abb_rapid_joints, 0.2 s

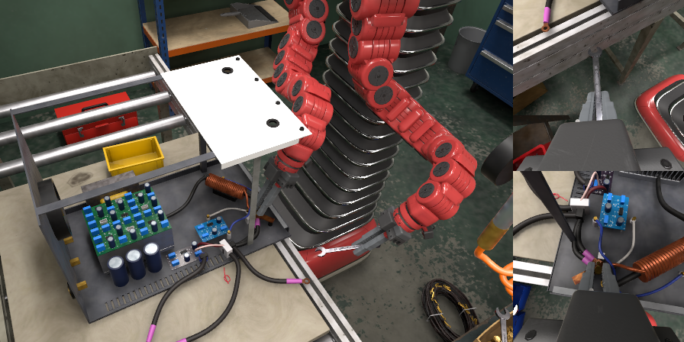R joints -87 12 20 19 6 -34 62, 473 287 66, 50 5 -86, 8 -100 -1, 12. L joints 72 5 25 25 90 -35 -76, 291 480 22, 53 -26 -81, -43 -90 0, 9. Torso joints 677. Camera 856 863 916, -37 -59 -72, -87 48 6
T_ROB_R: MoveAbsJ [-86.6,12.3,20.3,19.1,6.0,-34.4,62.0], vmax, fine, tool0;
T_ROB_R: g_MoveTo 11.9;
T_ROB_L: MoveAbsJ [71.5,4.6,24.6,25.1,89.7,-35.2,-76.3], vmax, fine, tool0;
T_ROB_L: g_MoveTo 9.3;
Set_torso [676.9];

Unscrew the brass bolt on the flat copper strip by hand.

T_ROB_R: MoveAbsJ [-83.2,10.8,21.2,20.8,12.9,-33.6,52.8], vmax, fine, tool0;
T_ROB_R: g_MoveTo 0.0;
T_ROB_L: g_MoveTo 0.0;
